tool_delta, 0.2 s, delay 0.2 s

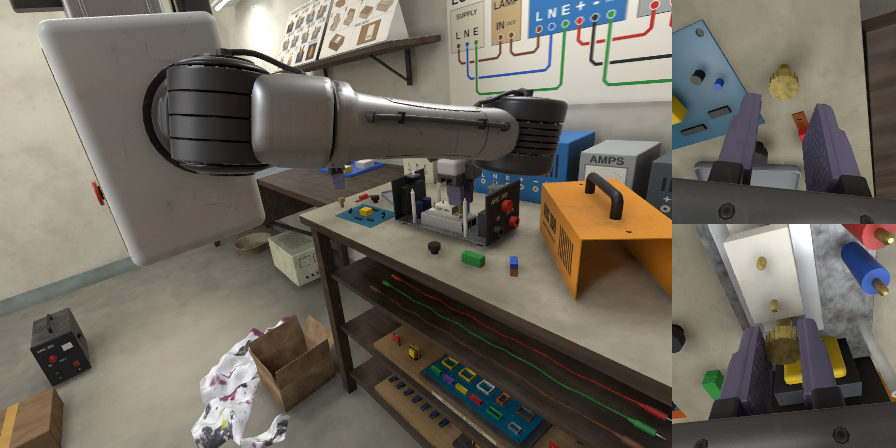R 253 308 815, 0 100 0, 83 0 56, 22. L -42 311 1134, 1 100 0, -8 0 100, 32. Base. Camera 395, -6 37 93, 99 16 0

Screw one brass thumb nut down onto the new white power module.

R500500500500500500515 B500500500
